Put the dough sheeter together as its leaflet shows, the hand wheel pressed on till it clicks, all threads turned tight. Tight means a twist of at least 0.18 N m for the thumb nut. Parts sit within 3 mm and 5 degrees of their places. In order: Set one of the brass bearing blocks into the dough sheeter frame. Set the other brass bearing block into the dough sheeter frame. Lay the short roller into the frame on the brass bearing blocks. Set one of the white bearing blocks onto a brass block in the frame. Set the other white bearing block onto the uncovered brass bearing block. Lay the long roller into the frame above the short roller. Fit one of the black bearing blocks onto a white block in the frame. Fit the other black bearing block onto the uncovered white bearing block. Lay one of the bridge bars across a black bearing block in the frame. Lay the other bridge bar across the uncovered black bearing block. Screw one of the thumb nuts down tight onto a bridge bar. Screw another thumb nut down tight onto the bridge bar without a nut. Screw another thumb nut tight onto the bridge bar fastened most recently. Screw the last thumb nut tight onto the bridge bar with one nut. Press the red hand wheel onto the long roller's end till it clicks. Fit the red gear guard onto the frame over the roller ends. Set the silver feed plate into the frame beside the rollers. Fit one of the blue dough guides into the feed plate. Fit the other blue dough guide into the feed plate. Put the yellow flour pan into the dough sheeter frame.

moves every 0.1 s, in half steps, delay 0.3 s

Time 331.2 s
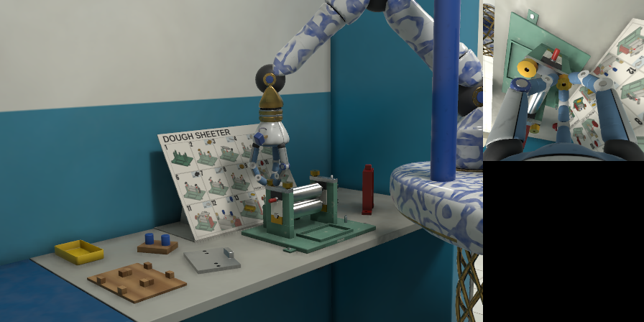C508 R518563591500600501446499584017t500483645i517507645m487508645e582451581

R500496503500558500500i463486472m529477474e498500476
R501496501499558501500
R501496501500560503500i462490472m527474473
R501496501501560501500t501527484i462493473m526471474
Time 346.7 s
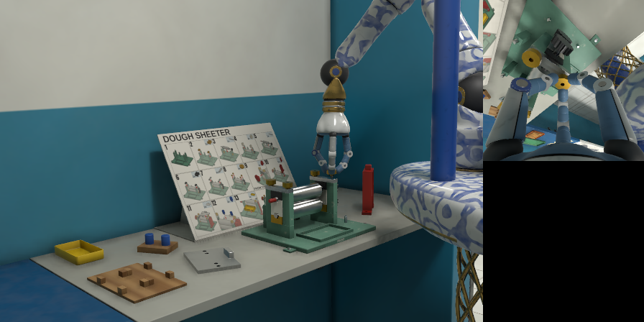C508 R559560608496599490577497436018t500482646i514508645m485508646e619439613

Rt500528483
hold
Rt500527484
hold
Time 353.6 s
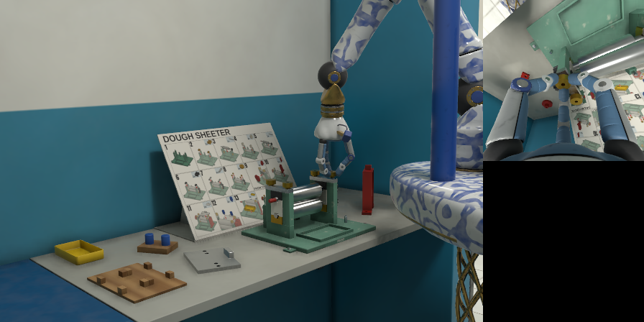C508 R559561608506599512418498557017t500483646i515508645m486509646e606436586

R504502504500622500500e479510493
R504502504500624500500
R504502504500624500500t500529482i471482477m527476474
R506502503500622500500
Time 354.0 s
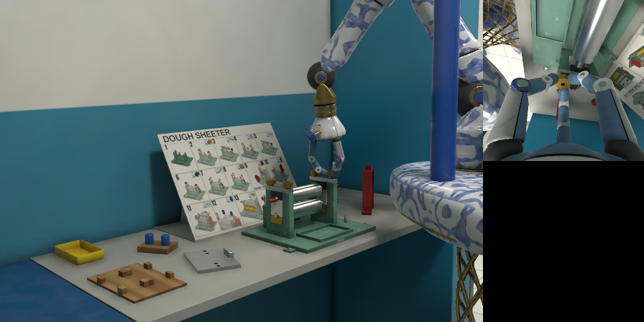C508 R559561608513599504492497600017t500482646i515508645m486509646e601438585

R506502503500622500500
R504502501499622499500
R504502501499614499500t500530481i471481477m529476474
R504500501500574500500
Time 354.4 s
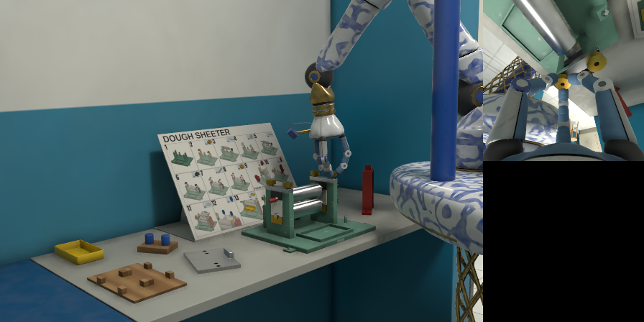C508 R559561609512599494563498577017t500482646i514508645m486508646e599439584

R503500500500530500500
hold
hold
R503500500500496500500t500524487i478485484m523481481
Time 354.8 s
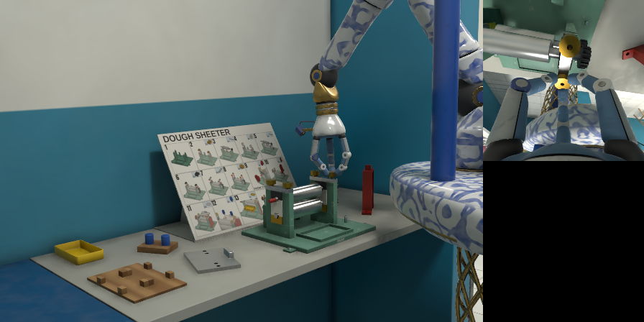C508 R559561608506599488594498533017t500482646i514508645m486508646e600438584

R503500500500494500500t500508497i492494496m508493496
R501500499500494500500t500499500i501500500m500501500
R501502499500486500500t500499500i501501500m499501500
R501502499504450501500t500499500i501501500m499501500
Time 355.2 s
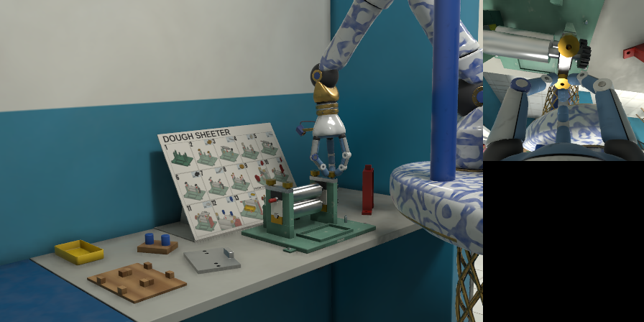C508 R560561609506599488594498535018t500481646i514508645m485507646e600438584

R501500499509408506500t500499500i501501500m498501500
R500500497507388510500t500497499i503501500m497502500
R501498499506382511500
R500498500503382511500t500499499i503500499
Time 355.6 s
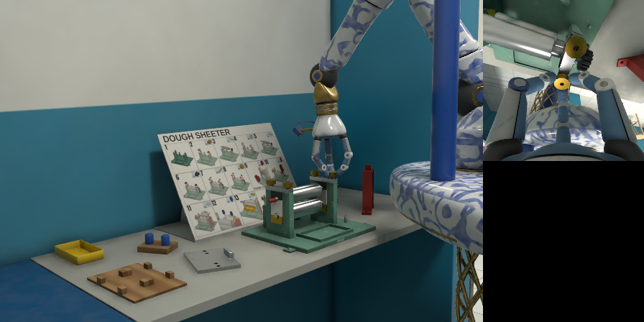C508 R560561609508599494577498564024t500478647i516510645m483509646e601438584

R500498500500382511500i502501500m498502500
R501500501500384508500m498501500
R500500503500382503500t500500501i501501501m498501500
R499500501500384500500t500499501i501501501m498501500
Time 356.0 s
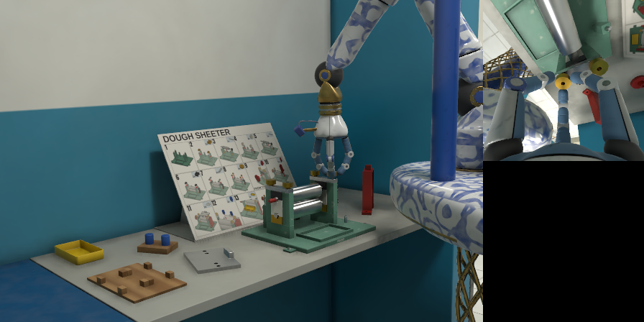C508 R560561608502600500504500600029t500476646i519510645m481511646e605436586

R497500500500382500500i501501501
R500500500500382500500i501501501e504500513
R500498500500384500500
R499500499500382500500
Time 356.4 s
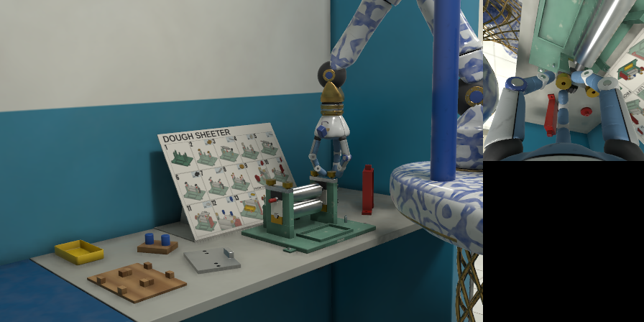C508 R559561609500600500428500569032t500476646i521512646m479512646e608436590

R499500499500382500500
R500500500501382499500
R500498500501382499500
R499500499500384500500
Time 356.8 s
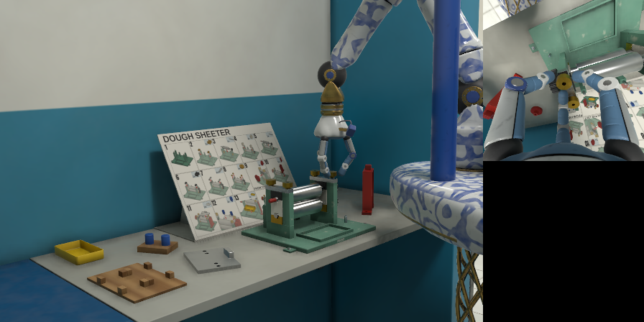C508 R559561609500600500400500492033t500475647i521512647m478512646e609436593

R500500497500384500500
R501500499500382500500
R501500499500382500500
R501500499500382500500
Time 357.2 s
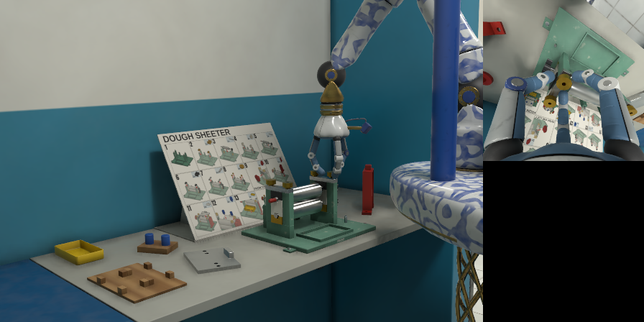C508 R559561608500600500439500421033t500475647i521512647m478512646e610436597

R501500499500384500500e509502517
R501500499500382500500
R501500499500382500500
R501498501501384501500
